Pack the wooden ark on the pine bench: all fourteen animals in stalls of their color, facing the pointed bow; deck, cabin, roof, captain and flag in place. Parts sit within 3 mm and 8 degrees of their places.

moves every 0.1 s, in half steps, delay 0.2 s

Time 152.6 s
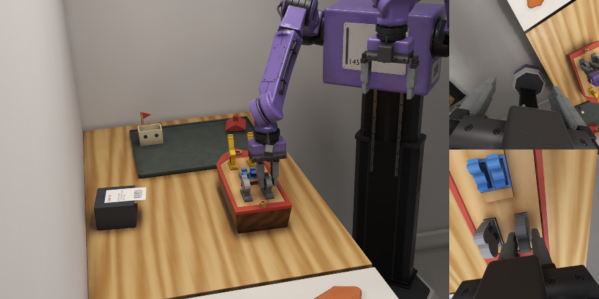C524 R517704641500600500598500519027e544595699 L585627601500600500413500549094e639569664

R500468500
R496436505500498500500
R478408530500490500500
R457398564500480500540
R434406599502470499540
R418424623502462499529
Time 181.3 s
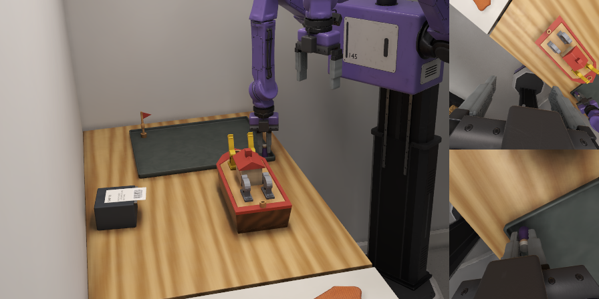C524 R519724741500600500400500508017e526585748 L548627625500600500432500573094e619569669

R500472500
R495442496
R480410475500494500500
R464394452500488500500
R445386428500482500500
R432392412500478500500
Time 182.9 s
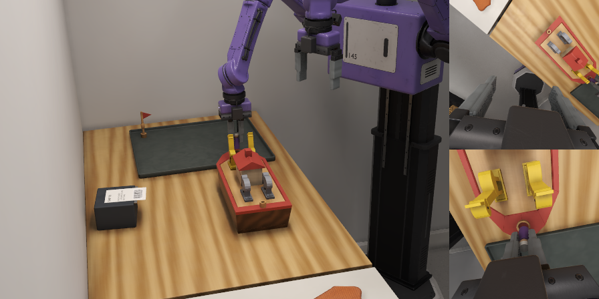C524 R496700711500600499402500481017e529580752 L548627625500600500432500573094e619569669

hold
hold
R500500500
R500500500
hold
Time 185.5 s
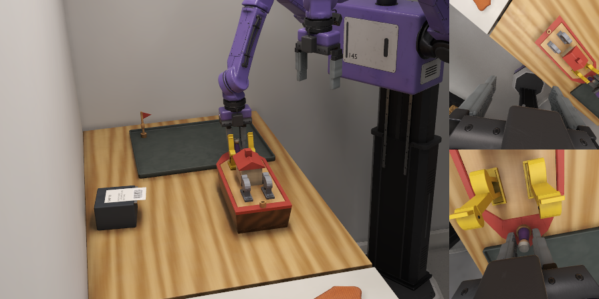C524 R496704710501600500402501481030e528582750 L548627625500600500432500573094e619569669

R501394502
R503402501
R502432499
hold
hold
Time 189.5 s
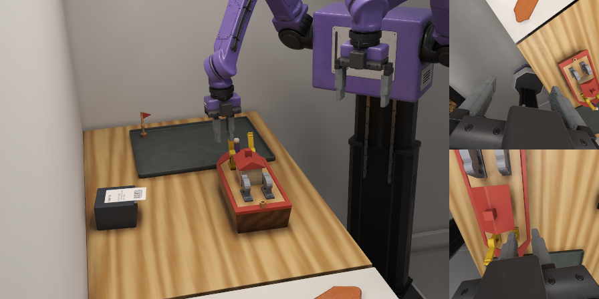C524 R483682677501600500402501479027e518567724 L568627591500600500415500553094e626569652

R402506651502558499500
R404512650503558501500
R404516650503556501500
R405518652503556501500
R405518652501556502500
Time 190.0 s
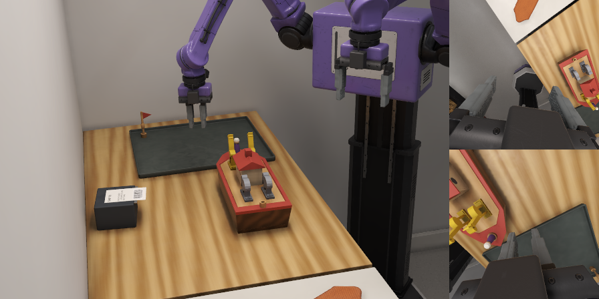C524 R463684707501600500402501520027e510566738 L568627591500600500415500553094e626569652

R407518655501558502500
R407520655501558502500
R407520655503558501500
R407520655503556501500
R408520657503556501500
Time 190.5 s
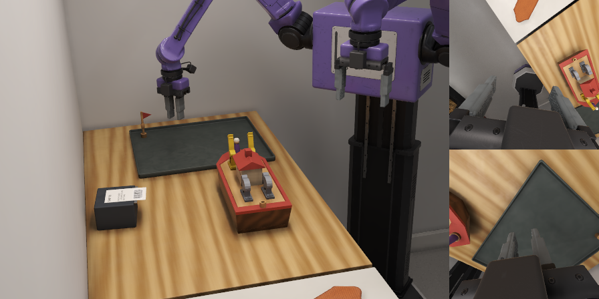C524 R444687738501600499418501557027e499571750 L568627591500600500415500553094e626569652

R411518657503556501500
R411518657501558502500
R411518657501558502500
R413524656501558502500
R415530653503554501500
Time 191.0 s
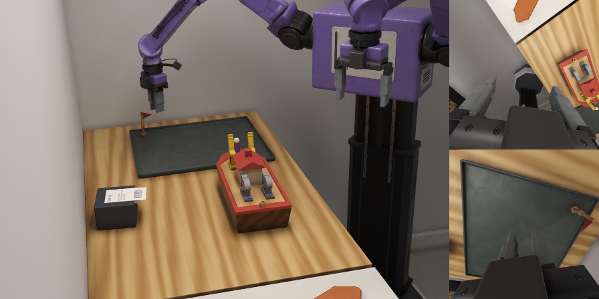C524 R426692769501600499447501584027e489583761 L568627591500600500415500553094e626569652

R423542636503548501500
R436548614502540503500
R457538575502528503500
R477522540
hold
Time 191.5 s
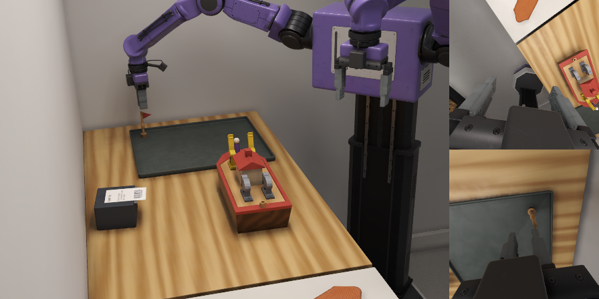C524 R412699793502600499475501597027e481600771 L568627591500600500415500553094e626569652

hold
hold
hold
hold
hold
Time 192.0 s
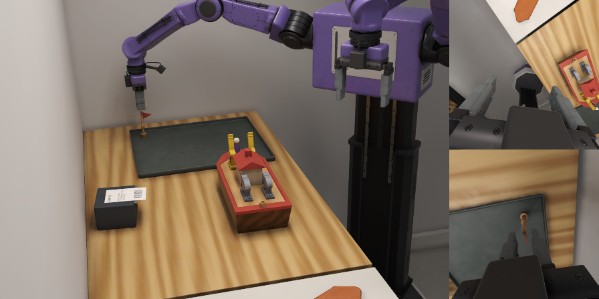C524 R410701797500600500479500598027e480606774 L568627590500600500415500553094e626569652

R501498502
hold
hold
hold
R498500501
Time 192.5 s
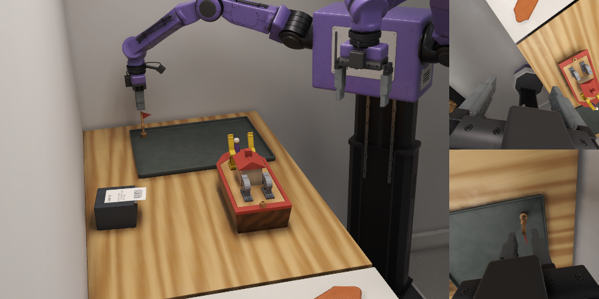C524 R410700797500600500479500598027e480606774 L568627591500600500415500553094e626569652

hold
hold
R500530500499500503500
R499560498500498504500
R502588499
R500594500
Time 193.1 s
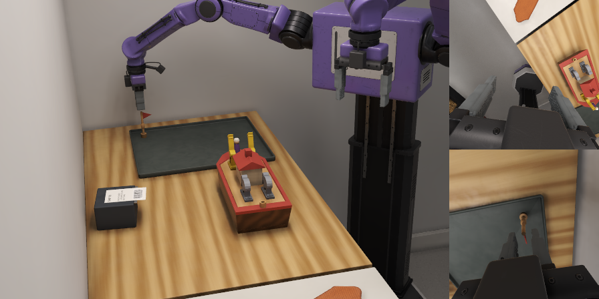C524 R410701797500600500479500598027e480606774 L568627591500600500415500553094e626569652

R500578500499500503500
R500558500
R500532500
R500518500
hold
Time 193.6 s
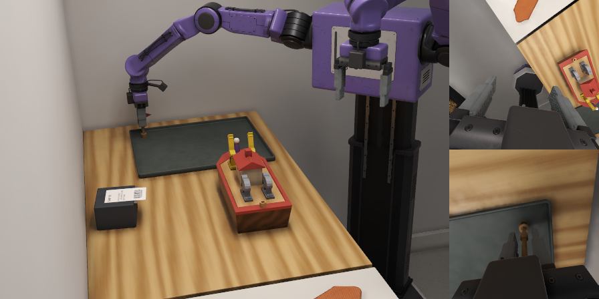C524 R410719797498600500478500597027e478618777 L568627591500600500415500553094e626569652

hold
hold
R500500500500500500473
hold
hold
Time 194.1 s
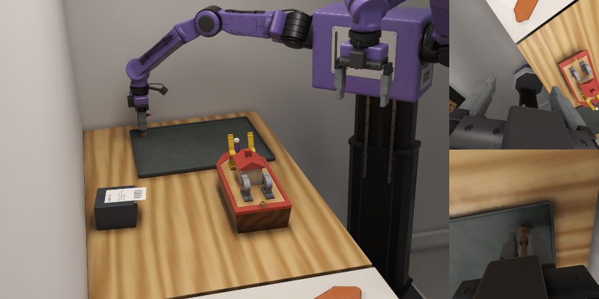C524 R410720797498600500478500598027e478619777 L568627591500600500415500553094e626569652

hold
hold
hold
R500468496500498500500
R503436486500492500500
R513408448500466500500
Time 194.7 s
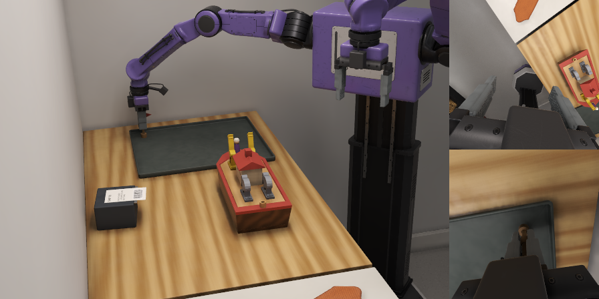C524 R410720797498600500478500597013e478619777 L568627591500600500415500553094e626569652

R528398408500438500500
R542404373500414500500
R550412355500400500500
R553428346501394497500
R554440343501390497500
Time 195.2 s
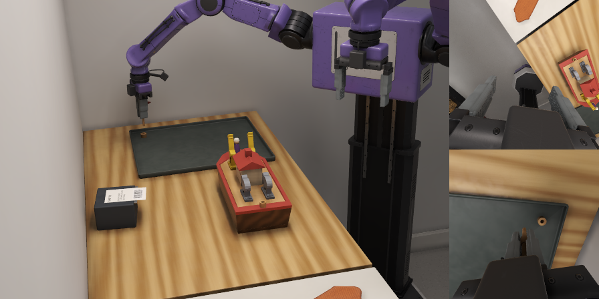C524 R415701779497600499441499580013e482596769 L568627590500600500415500553094e626569652

R557456344501388497500
R559468342499388498500
R562476340499388498500
R565478341497388499500
R567480344498390501500
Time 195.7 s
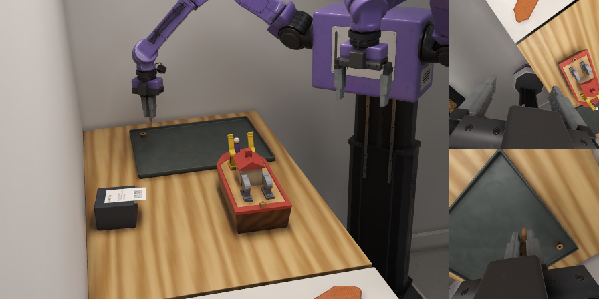C524 R426692747499600498401499516013e489582761 L568627591500600500415500553094e626569652

R569480348498390501500
R572480349498390501500
R575480351500390500500
R578480352498390501500
R582480354498392501500
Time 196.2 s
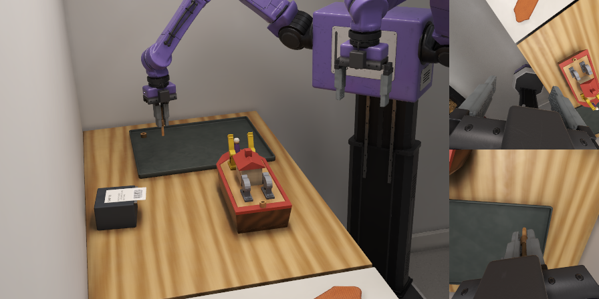C524 R441688716500600497419499441013e492578755 L568627591500600500415500553094e626569652

R584480357498392501500
R587478358498392501500
R591480360498390501500
R594480363500390500500
R596480366500392500500
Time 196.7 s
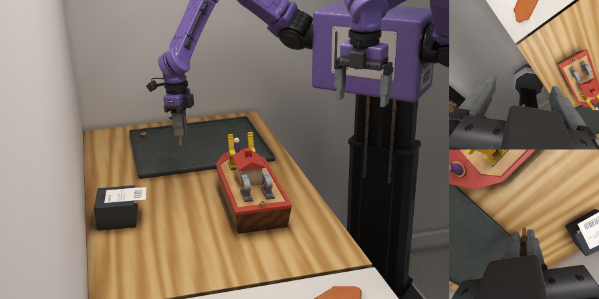C524 R458684687501600498484498401013e492579745 L568627591500600500415500553094e626569652

R599480367498392501500
R603480369497392499500
R604480371497392499500
R607480372498392501500
R608484373498392501500
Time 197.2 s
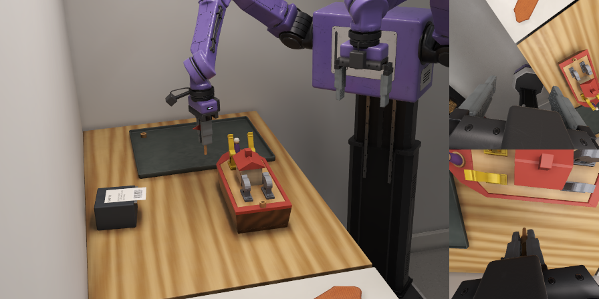C524 R479680660502600500558499419013e494583731 L568627591500600500415500553094e626569652

R612494376498390501500
R611508378498390501500
R610530381498392501500
R606552389498400501500
R582582415498424501500
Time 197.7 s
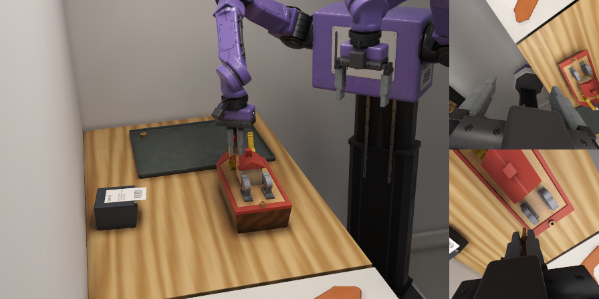C524 R501679635500600501599500483013e500592712 L568627591500600500415500553094e626569652

R552600447497452499500
R523582477497478499500
R506548491
hold
R498504501
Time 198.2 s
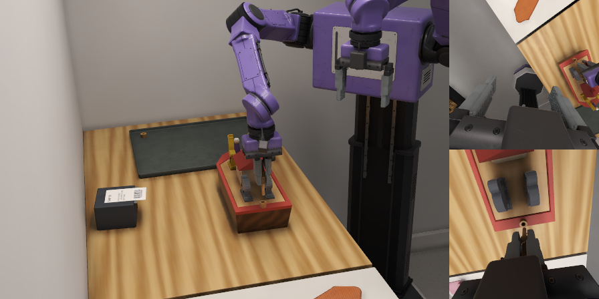C524 R513695623500600500598499519013e506605700 L568627590500600500415500553094e626569652

hold
hold
R498510501503500501500
R498518504505500501500
R498522504
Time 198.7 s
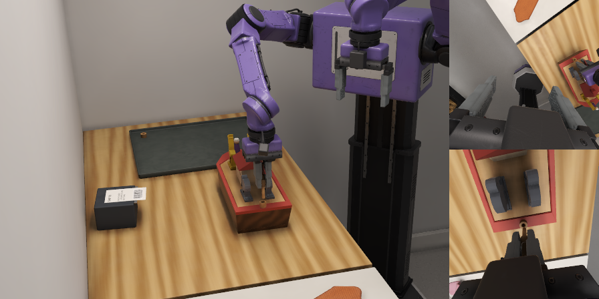C524 R513695623500600500598500519013e506605700 L568627590500600500415500553094e626569652

R499520503504500502500
R500518500
R500518500
R500518500
R499516498
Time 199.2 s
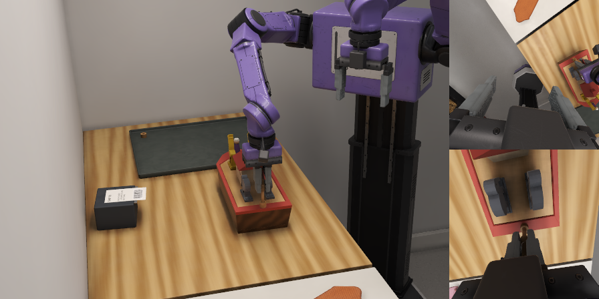C524 R512699624499600503598500519013e507608698 L568627591500600500415500553094e626569652

R500512500
R500506500
hold
hold
R500502500500500500512
hold
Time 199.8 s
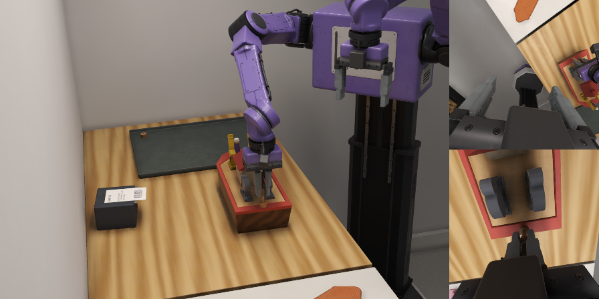C524 R512702624499600503598500519013e508610697 L568627591500600500415500553094e626569652

hold
hold
R500480500
R500448500
R500412500
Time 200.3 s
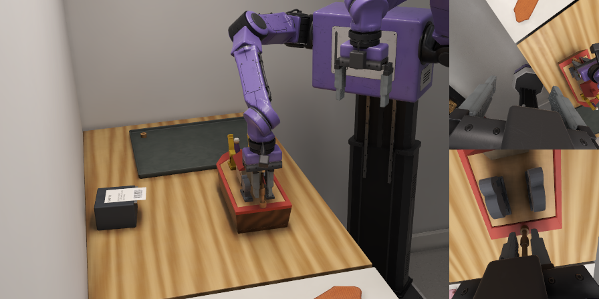C524 R512702624499600503598500519025e508609697 L568627591500600500415500553094e626569652

R501384502
R514386508500494500500
R535404519502488499500
R558432533502480499540
R578448544502478499540
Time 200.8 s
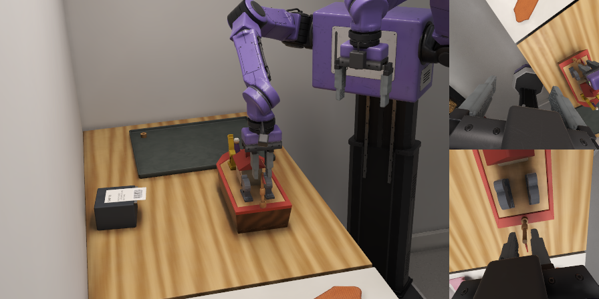C524 R513684624499600502598501520025e507598702 L568627591500600500415500553094e626569652

R596460554500476500538
R607464561500476500500
R615472566502474499500
R622476569502474499500
R628484572502474499500
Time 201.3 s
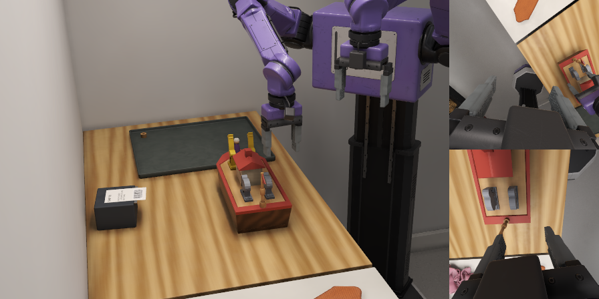C524 R528674632498600502594501534070e508588707 L568627590500600500415500553094e626569652

R635488575502476499500
R615494566502480499500
R575496543
hold
hold
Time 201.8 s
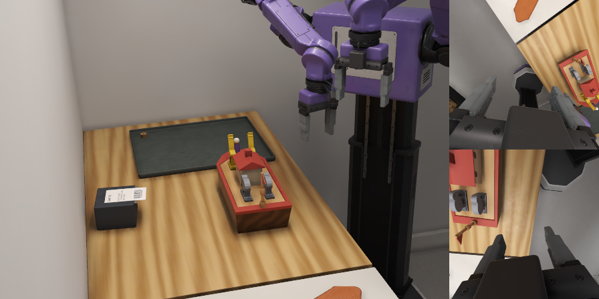C524 R555671648498600502586501550070e515578710 L568627591500600500415500553094e626569652

R501502502
hold
hold
hold
hold
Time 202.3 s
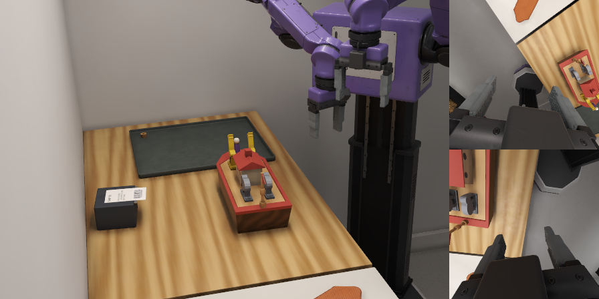C524 R557671649498600502586500552070e516578710 L568627590500600500415500553094e626569652

hold
hold
hold
hold
hold
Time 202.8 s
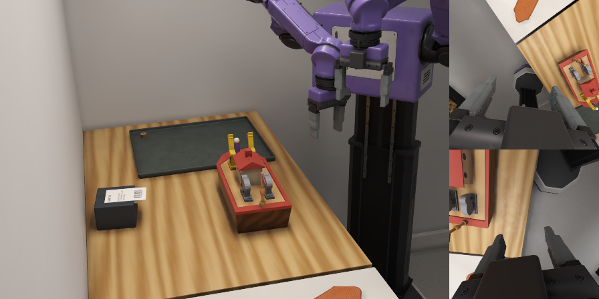C524 R557671649499600503586500551070e516578710 L568627591500600500415500553094e626569652

hold
hold
hold
hold
hold
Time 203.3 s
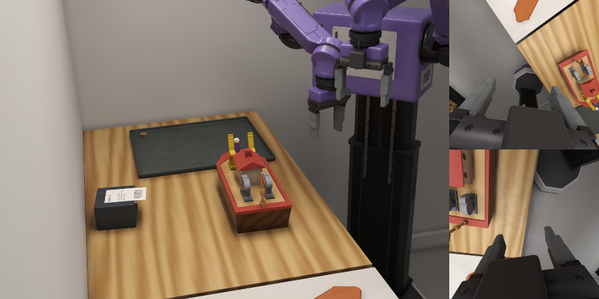C524 R557671649499600503586500552070e516578710 L568627591500600500415500553094e626569652

hold
hold
hold
hold
hold
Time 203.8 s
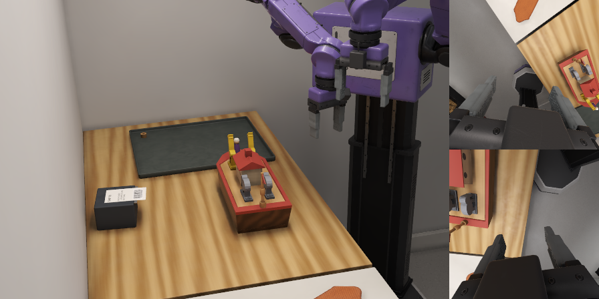C524 R557671649499600503586500552070e516578710 L568627591500600500415500553094e626569652

done
